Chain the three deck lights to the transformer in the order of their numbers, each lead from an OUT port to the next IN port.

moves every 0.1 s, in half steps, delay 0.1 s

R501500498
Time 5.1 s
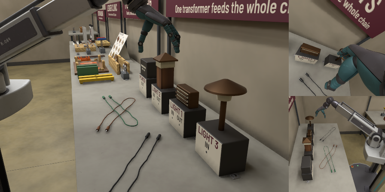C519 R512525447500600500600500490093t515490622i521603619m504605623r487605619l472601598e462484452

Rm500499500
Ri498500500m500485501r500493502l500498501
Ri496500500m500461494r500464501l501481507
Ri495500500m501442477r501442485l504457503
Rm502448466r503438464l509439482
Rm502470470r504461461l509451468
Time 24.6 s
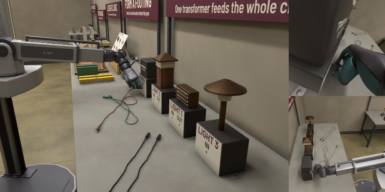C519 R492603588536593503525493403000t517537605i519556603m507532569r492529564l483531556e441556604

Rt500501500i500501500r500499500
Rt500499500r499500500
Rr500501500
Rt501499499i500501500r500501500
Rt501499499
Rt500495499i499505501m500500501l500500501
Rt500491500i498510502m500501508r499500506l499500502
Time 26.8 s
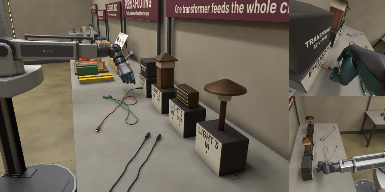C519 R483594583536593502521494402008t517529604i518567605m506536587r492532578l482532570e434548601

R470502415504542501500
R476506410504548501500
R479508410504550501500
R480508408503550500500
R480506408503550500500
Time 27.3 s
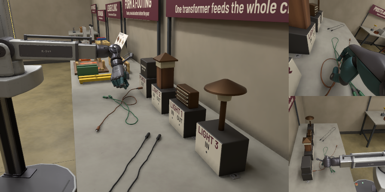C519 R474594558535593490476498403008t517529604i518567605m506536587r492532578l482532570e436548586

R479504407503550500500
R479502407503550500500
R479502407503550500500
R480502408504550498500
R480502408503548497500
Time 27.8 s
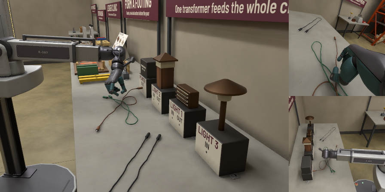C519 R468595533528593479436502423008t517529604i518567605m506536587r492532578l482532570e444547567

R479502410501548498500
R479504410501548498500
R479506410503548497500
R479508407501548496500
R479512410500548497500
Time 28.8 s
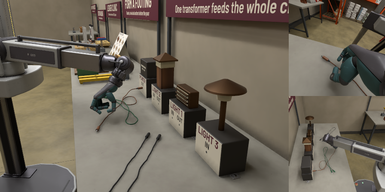C519 R456600488510593464400509497008t517529604i518567605m506536587r492532578l482532570e456550518

R492506462500520500500
R495504478500512500500
R499502489
hold
R501500498500500500500
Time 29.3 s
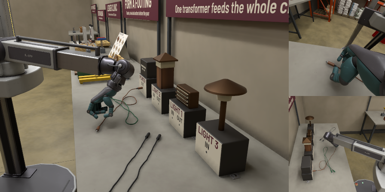C519 R454601482507593464401510507008t517529604i518567605m506536587r492532578l482532570e457551511

hold
R500500500
hold
hold
hold
R502500501
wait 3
R498508496
R495516491500502500500
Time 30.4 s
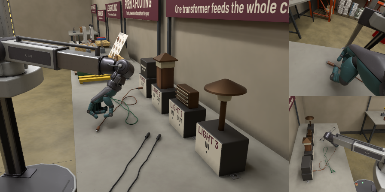C519 R454601482507593464401510507008t517529604i518567605m506536587r492532578l482532570e456551511

R490524487
R489530485500502500500
R490532487
R493530489
R497526495
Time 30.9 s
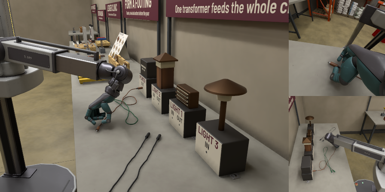C519 R452607479506593464401510508008t517529604i518567605m506536587r492532578l482532570e455556508

R500520497
R501514498
R501510498
hold
hold
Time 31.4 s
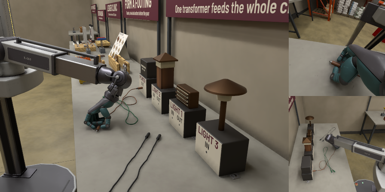C519 R451612478506593463401510508007t517529604i518565604m506536587r492532578l482532570e454560507

Rt501501500i500500501
Rt500505500i500497501
hold
Rt500504500i500497501
Rt500503500i500497501
Ri500497500
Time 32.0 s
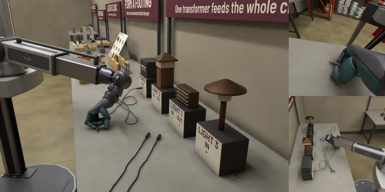C519 R451612478506593463401510508000t517534604i519560603m506536587r492532578l482532570e454560507

R503504500t500502500i500497500
Rt500501499i500499500
Rt501507496i501494497m500499497r500499496l501500498
Rt502513492i503489493m500498496l501499496
Rt502514492i503488493m500498496r500499496l502499496
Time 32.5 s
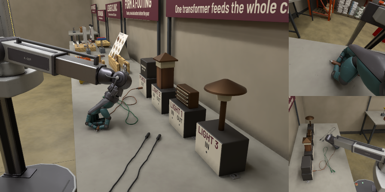C519 R451612478506593463401510508000t517536603i519558602m507536585r492531577l482532569e454560507

R502496501t501513493i502488493m500498496r500499496l502499496
R502488501t501511494i502490495m500498496r500499496l502500496
R501482498t501510495i502491496m500499496r500499496l501499496
R504480498500498500500t501506496i499495498m500499496r500499496l501499496
R508480499500492500500m500499496r500499496l500499496
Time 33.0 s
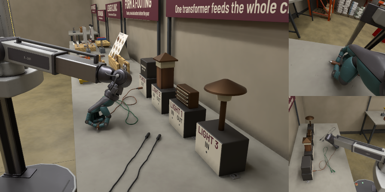C519 R452609478507593464401510508000t517537604i521557603m507533579r492530571l484530562e454558508

R516480500500484500500i499494497m500499496r500499496
R523482498499474502500i501493496m500499496r500499496
R531484497500466503500m500499496r500499496l500501499
R537482497500460503500
R541480495499454502500m500500497r500500497l500501499
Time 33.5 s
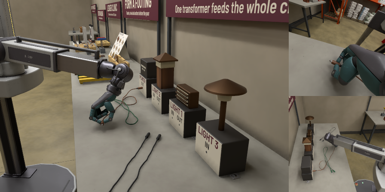C519 R459604478514593467402509482000t518537604i519558604m507532573r492528566l483530558e456554512

R542482496499452502500t501506496i502492495
R542486496499452502500t501508495i502491494m500501498r500501498
R544490495497450503500t501510494i502489493r499501498
R544492495499450502500t501511493i502488492
R544496495499450502500t501513492i502487491
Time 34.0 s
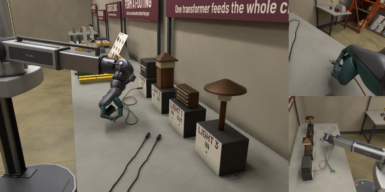C519 R470601477525593475419506441000t518537604i521557603m507533570r492529564l483531557e455551517

R544498495499450502500t501514491i501486490
R542500496497450500500
R544500495497450500500
R544502495497452500500
R545502496497452500500
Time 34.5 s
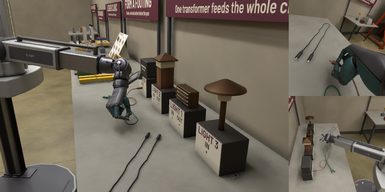C519 R481600476532594486450504414000t518537604i520557603m507533570r492529564l483531557e453551518

R544502495497450500500
R544504495497450500500
R545506493498450499500
R545506493498450499500t502515490i502488492
R542506493498452499500
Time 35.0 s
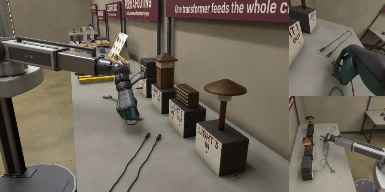C519 R493601475535594499493501400000t518537604i520556602m507533570r492529564l483531557e452552514

R541506495498456499500
R545508499498464499500
R550508503498474499500
R546506507501484498500
R536504510501494498500
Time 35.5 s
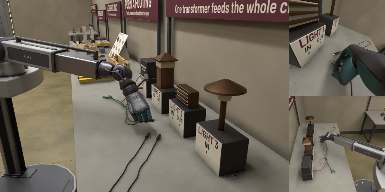C519 R505603475533594509526500404000t518537604i519556602m507533570r492529564l483531557e455554507

R523502506t502513491i502490494r500500498
R512502502t501509494i501494497m500500499l501500500
Rt501506495i501496498
hold
R500500500
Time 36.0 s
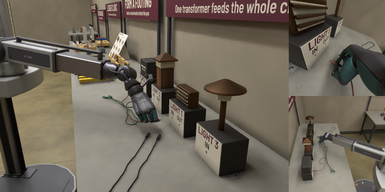C519 R509603477534594510527500404000t518537604i519558603m507533570r492529564l483531556e459555507

Ri501494497
hold
hold
hold
hold
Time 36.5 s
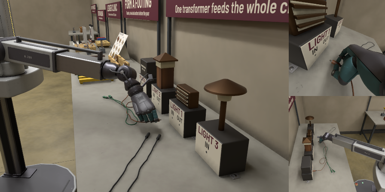C519 R509603477534594510527500404000t519537603i519558604m507532570r492529564l483531556e459555507

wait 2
R509500502500498500500
R516500506500496500500
R521498509500494500500t500505497i501493496
R521498509500494500500
R520500507500494500500
R520500507500494500500
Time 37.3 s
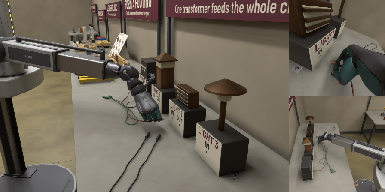C519 R514603479533594511531500405000t518537604i519558604m507532570r492529564l483531556e463555508

R518500507
R518500507500498500500
R516500506
R516498506
R515498504
